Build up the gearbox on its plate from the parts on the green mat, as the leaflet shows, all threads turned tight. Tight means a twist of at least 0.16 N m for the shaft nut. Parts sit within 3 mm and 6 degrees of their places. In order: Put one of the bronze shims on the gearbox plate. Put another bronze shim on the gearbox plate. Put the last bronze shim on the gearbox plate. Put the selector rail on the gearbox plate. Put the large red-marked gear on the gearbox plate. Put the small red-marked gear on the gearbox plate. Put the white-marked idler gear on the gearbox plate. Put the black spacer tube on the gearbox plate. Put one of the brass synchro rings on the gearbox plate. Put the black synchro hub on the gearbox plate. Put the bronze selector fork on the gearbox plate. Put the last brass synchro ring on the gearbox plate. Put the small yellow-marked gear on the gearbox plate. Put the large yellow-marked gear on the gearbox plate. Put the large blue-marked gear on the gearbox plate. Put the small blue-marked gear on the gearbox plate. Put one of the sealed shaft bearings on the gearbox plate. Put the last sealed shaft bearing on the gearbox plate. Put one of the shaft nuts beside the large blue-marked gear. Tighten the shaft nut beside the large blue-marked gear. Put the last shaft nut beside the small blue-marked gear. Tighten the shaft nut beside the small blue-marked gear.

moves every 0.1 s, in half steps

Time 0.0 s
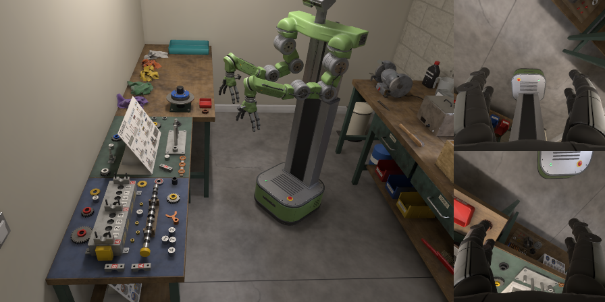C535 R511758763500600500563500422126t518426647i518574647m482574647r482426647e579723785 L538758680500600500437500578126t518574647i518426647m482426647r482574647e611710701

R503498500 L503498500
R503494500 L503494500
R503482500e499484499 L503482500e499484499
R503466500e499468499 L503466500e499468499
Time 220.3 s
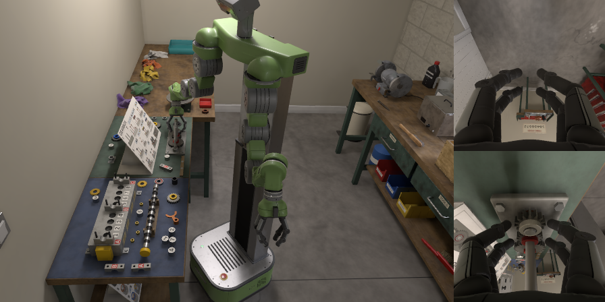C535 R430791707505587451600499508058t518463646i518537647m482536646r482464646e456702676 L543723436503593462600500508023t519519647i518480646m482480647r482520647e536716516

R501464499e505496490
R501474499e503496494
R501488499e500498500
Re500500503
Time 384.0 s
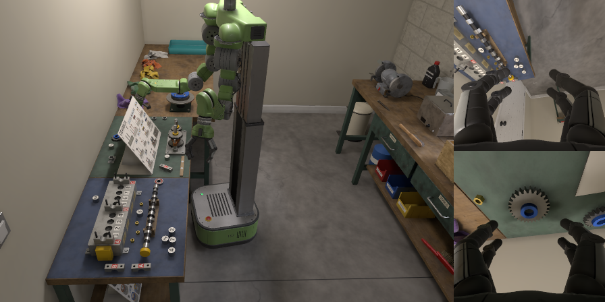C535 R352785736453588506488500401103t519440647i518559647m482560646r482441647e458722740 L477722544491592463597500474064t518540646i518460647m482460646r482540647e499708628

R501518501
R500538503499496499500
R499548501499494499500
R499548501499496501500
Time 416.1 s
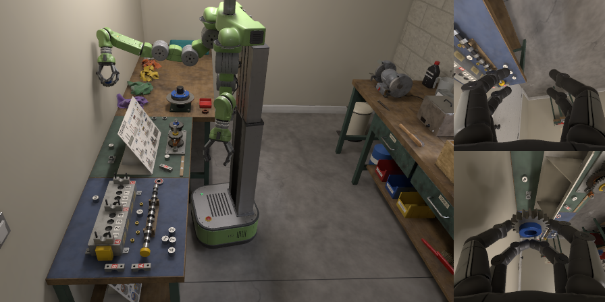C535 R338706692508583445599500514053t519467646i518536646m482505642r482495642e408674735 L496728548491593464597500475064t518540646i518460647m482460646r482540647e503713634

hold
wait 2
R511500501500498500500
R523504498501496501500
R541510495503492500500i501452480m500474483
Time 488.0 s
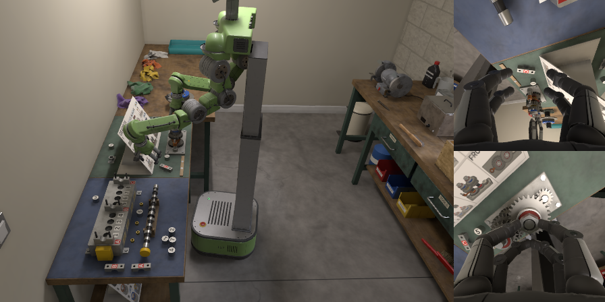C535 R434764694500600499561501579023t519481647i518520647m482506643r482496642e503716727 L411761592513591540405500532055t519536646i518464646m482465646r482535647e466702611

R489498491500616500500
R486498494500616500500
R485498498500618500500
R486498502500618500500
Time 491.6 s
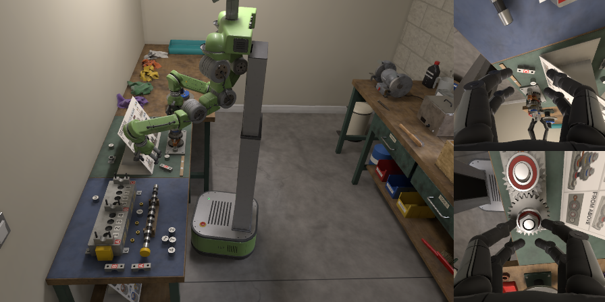C535 R431764701500600500400500504041t519471647i518528647m482520645r482481645e500725725 L411761592513591540405500532055t519536646i518464646m482465646r482535647e466702611

Rt499501500m500509502r500490502
R501500501500488500500i500499500
R496500501500466500500m500503500r500497500
R493498501500440500500
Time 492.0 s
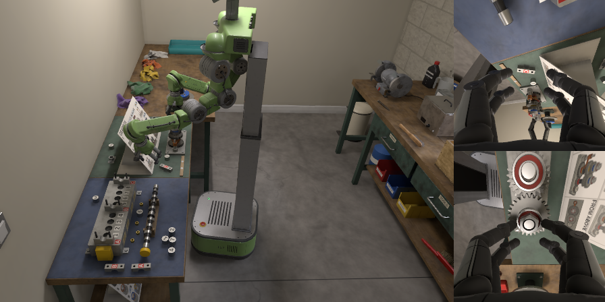C535 R430764701500600500401500487039t518473647i518527647m482526647r482474647e500725725 L411761592513591540405500532055t519536646i518464646m482465646r482535647e466702611

R490498498500414500500
R489500494500398500500
R488500492500392500500
R491498490500392500500
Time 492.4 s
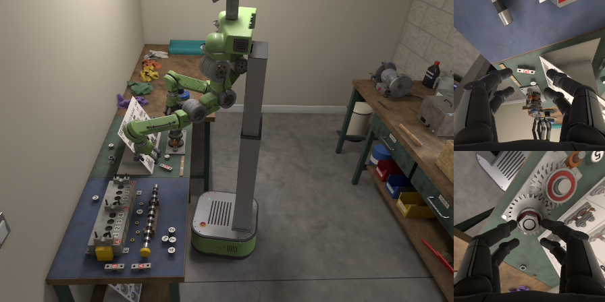C535 R427764699501600500436501423039t518473647i518527647m482527646r482474646e497722724 L411761592513591540405500532055t519536646i518464646m482465646r482535647e466702611

R494498487500392500500
R498500486500392500500
R499500484499392501500
R502498485499392501500
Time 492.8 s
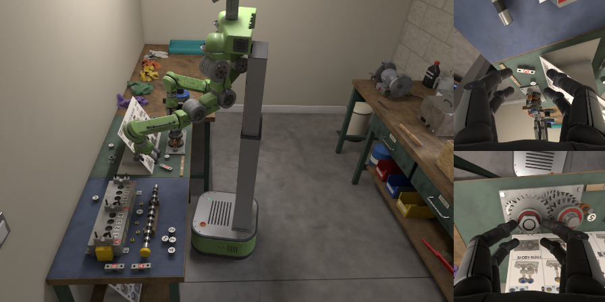C535 R426764696500600500512500401039t518473647i518527647m482527646r482474646e496718724 L411761592513591540405500532055t519536646i518464646m482465646r482535647e466702611

R508498485500392500500e503478500 Le500502500
R511498488500392500500
R512498489500392500500e504492502 Le499492499
R516500491500392500500
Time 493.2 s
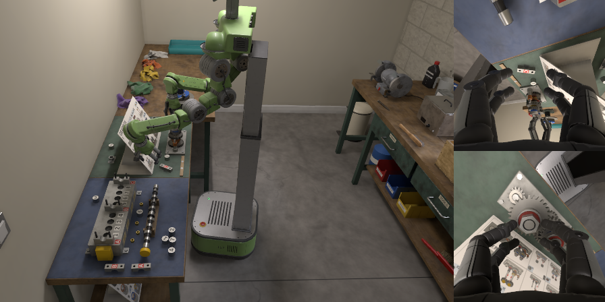C535 R428764693500600501580500440039t518473647i518527647m482527646r482474646e497715724 L411761592513591540405500532055t519536646i518464646m482465646r482535647e466702611

R516500494499392501500
R517500498500392500500
R518498499500392500500
R518498502500392500500
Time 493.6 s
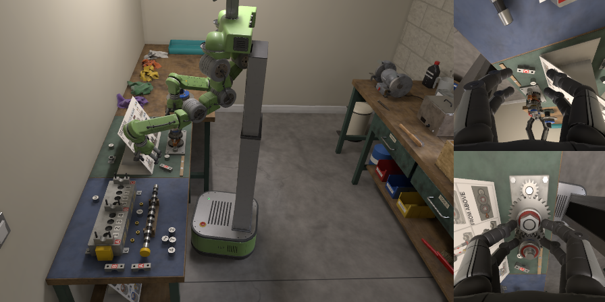C535 R431764692500600500599500517039t518473647i518527647m482527646r482474646e500712725 L411761592513591540405500532055t519536646i518464646m482465646r482535647e466701611

R520500507500392500500
R517500509500394500500
R514500512500392500500e514494506
R511498515500392500500e513504505
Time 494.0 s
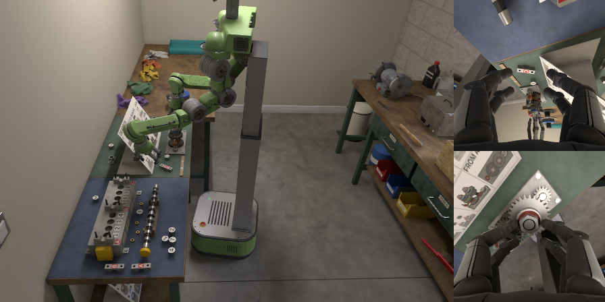C535 R434764694500600500556500583039t518473647i518527647m482527646r482474646e503710727 L411761592513591540405500532055t519536646i518464646m482465646r482535647e466702611

R509498516500392500500e513504505
R508500517500392500500e508502503
R503500519500392500500e507502502
R501500516500404500500e503500500
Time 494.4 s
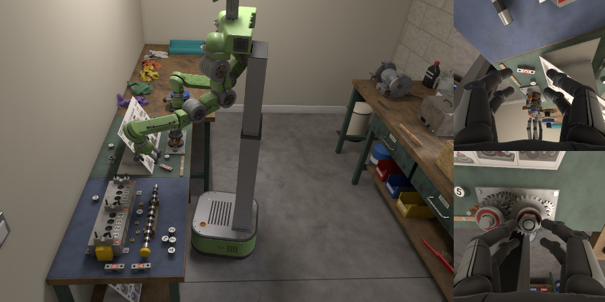C535 R435764697500600500481500598039t518473647i518527647m482527646r482474646e505710728 L411761592513591540405500532055t519536646i518464646m482465646r482535647e466702611

R499498511500426500500e501498499
R500498508500452500500
R501500504500478500500
hold
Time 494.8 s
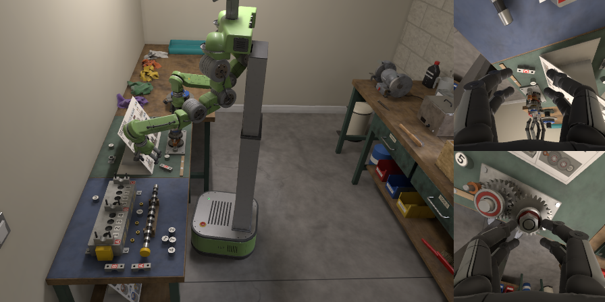C535 R435764699500600500452500588039t518473647i518527647m482527646r482474646e506710728 L411761592513591540405500532055t519536646i518464646m482465646r482535647e466702611

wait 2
Rt500507499i500494499m500495500r500505500
Rt500512499i500488499m500489500r500511500
Rt500513500i500488500m500488500r500511500
Rt500503500i500489500m500488500r500511500
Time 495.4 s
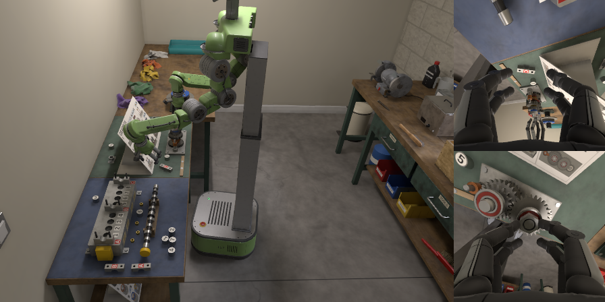C535 R435764699500600500453500588026t518479647i518521647m482519647r482482647e506710728 L411761592513591540405500532055t519536646i518464646m482465646r482535647e466702611

Rt500512495i500484494m500487494r500514494
Rt500524487i500467482m500473484r500527484
Rt500534480i500456470m500465474r500535474
Rt500533482i500457472m500473481r500527481
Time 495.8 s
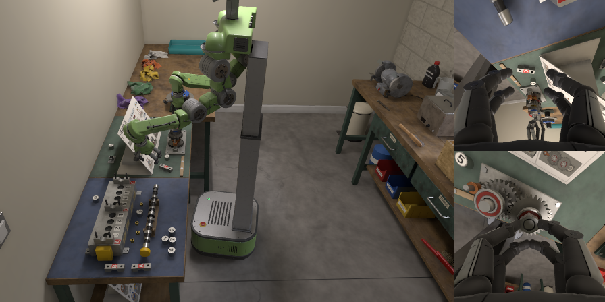C535 R435764699500600500453500588023t518481646i518520646m482505640r482495640e506710728 L411761592513591540405500532055t519536646i518464646m482465646r482535647e466702611

R503498500500514500500t500535481i500455471m500472481r500528481
R503498497500536500500m500472482r500528482
R505498493500564500500
R503498489500594500500
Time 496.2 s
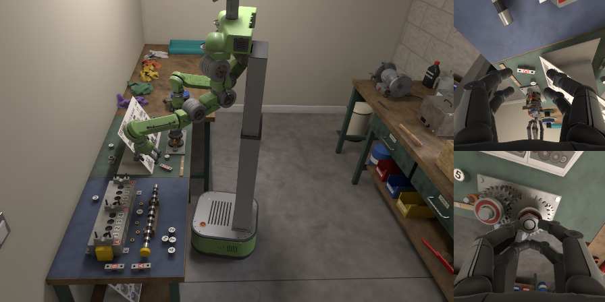C535 R435764697500600500477500597023t518481646i518520646m482505641r482495641e505711728 L411761592513591540405500532055t519536646i518464646m482465646r482535647e466702611

R501498486500610500500
R498498486500616500500
R495498486500616503500
R492498488501616501500
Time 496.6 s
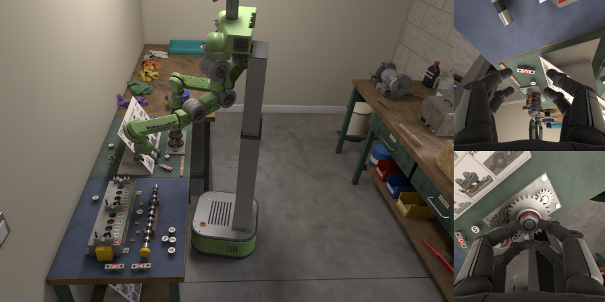C535 R434765694500600500557500582023t518481646i518520646m482505641r482495641e503716727 L411761592513591540405500532055t519536646i518464646m482465646r482535647e466702611

R489498491500616500500
R486498494500616500500
R485498498499616501500
R484498501499616501500
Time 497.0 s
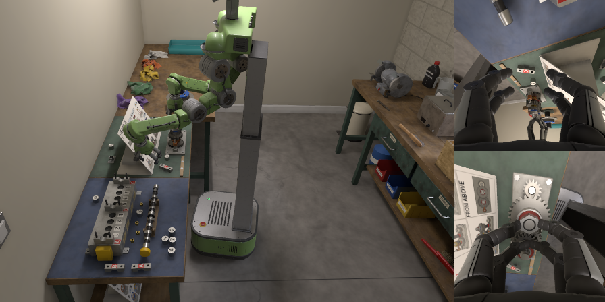C535 R431765692500600500600500510023t518481646i518520646m482505641r482495641e499720725 L411761592513591540405500532055t519536646i518464646m482465646r482535647e466702611

R486498505500616500500
R485498508500616500500
R488498511500616500500
R491498514500616500500
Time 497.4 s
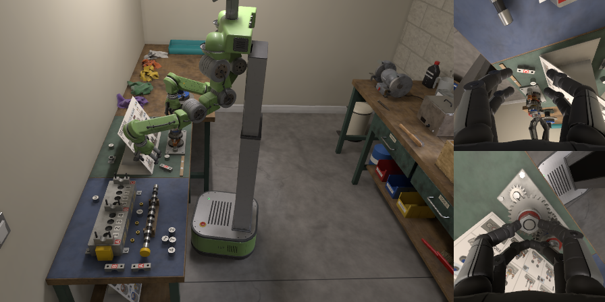C535 R427765693500600500572500431023t518481646i518520646m482505641r482495641e495724723 L411761592513591540405500532055t519536646i518464646m482465646r482535647e466702611

R494498517500616500500e492506497
R498498518500616500500e499498501
R501498518500616500500e501496501
R503498519500616500500e506496503 Le500502500
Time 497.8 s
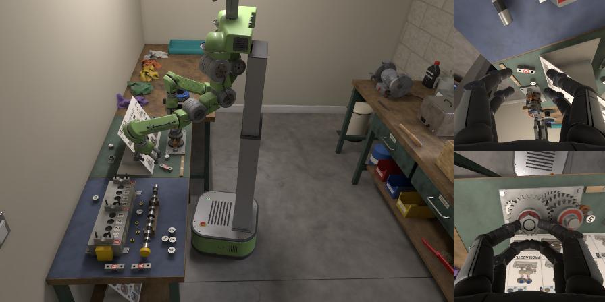C535 R426765697500600500494500400023t518481646i518520646m482505641r482495641e495725723 L411761592513591540405500532055t519536646i518464646m482465646r482535647e466702611

R506498516500602500500e506496503
R506498513500580500500e506500503
R507498510500558500500e504498502 Le500502500
R505498506500544500500
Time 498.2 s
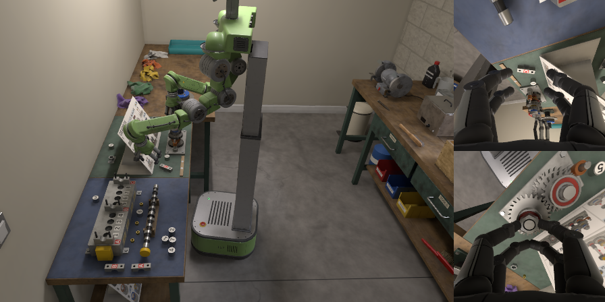C535 R427765699500600500437500423023t518481646i518520646m482505641r482495641e497725724 L411761592513591540405500532055t519536646i518464646m482465646r482535647e466702611

R505498506500536500500
R505498506500534500500
R505498506500536500500
R507498505500536500500
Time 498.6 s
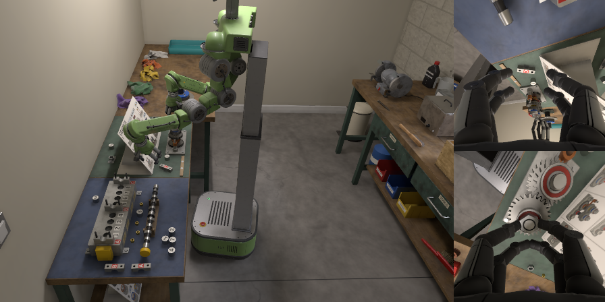C535 R428765700500600500418500442023t517481646i518520646m482505641r482495641e497726724 L411761592513591540405500532055t519536646i518464646m482465646r482535647e466702611

R507498505500534500500
R507498505500534500500
R507498505500536500500
R507498505500536500500t502534482i499454471r500528481
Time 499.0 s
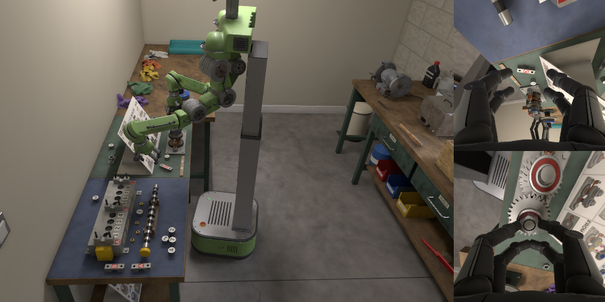C535 R429765701500600500406500465023t517481646i518520646m482505641r482495641e498727725 L411761592513591540405500532055t519536646i518464646m482465646r482535647e466702611

R507498505500536500500i499454471
R507498505500536500500i499454471
R506498503500530500500i499454471
Ri498454471
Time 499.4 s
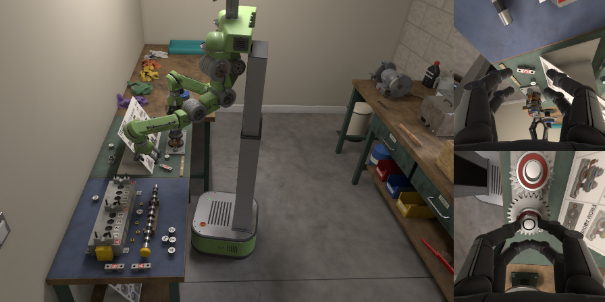C535 R430765701500600501401500487023t517481646i518520646m482505641r482495641e498728725 L411761592513591540405500532055t519536646i518464646m482465646r482535647e466702611

Ri498454471
Ri498454471
Ri498454471
Rt501519493i499474489m500484492r500515492
Rt500499500i500499500m500499500r500501500
Ri500501500m500501500r500499500
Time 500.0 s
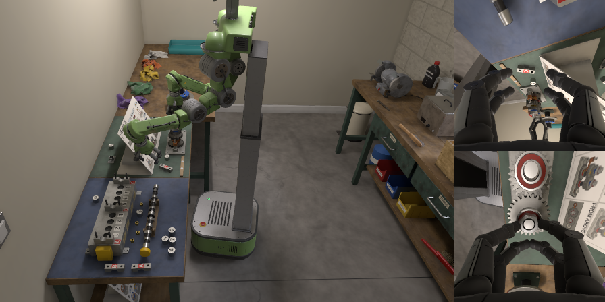C535 R430765701500600501401501488025t516480647i518521647m482506642r482495642e498728725 L411761592513591540405500532055t519536646i518464646m482465646r482535647e466702611

Rt501499500i500501500r500499500
Rt500499499i500501499m500501499r500499499
Rt500498500i500501500m500502500r500498500
Rt501492500i500507500m500514503r500486503
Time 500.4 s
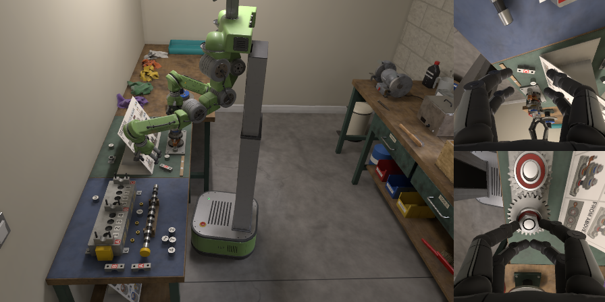C535 R430765701501600501401501490031t516477647i518523647m482508642r482492642e498728725 L411761592513591540405500532055t519536646i518464646m482465646r482535647e466702611

Ri500508500m500517504r500483504
Rt501495500i500505500m500516504r500484504
Rt501500500i500501500m500510502r500490502
Rm500506501r500494501
